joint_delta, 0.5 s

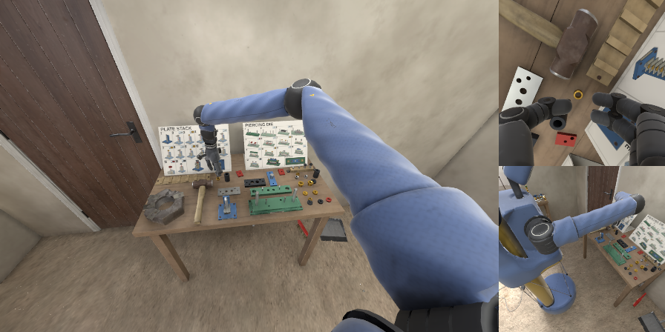R joints 98 12 -113 73 -71 10 133, 922 -10 866, 6 0 -100, 95 31 6, 29, tips 0 -27 158, 15 25 160, -15 25 160. Torso joints 674. Base. Head -14 38. Camera 142 -24 1502, 76 -19 -62, -24 -97 0

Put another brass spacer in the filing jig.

R503503488489506538539497t500502500i500499501m500499501 T497 B500500500
